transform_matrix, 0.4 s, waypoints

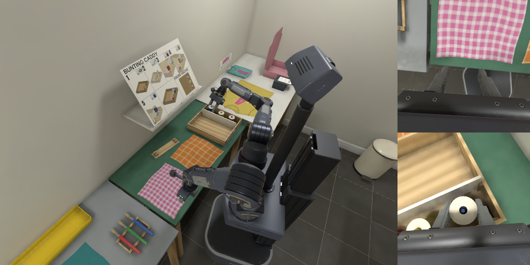R 412 -546 59, 33 47 -82, 81 -58 0, 43. L 349 197 126, 20 -5 -98, -26 -97 0, 55. Base. Camera 167 640 1065, 19 -67 -72, -96 -29 2
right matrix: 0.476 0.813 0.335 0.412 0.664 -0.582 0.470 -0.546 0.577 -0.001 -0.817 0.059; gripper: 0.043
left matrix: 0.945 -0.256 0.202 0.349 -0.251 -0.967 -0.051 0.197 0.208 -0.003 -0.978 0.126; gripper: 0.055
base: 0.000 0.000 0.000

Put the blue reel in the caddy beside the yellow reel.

right matrix: 0.477 0.813 0.335 0.412 0.665 -0.583 0.468 -0.546 0.575 -0.001 -0.818 0.040; gripper: 0.062
left matrix: 0.945 -0.256 0.202 0.349 -0.251 -0.967 -0.051 0.197 0.209 -0.003 -0.978 0.126
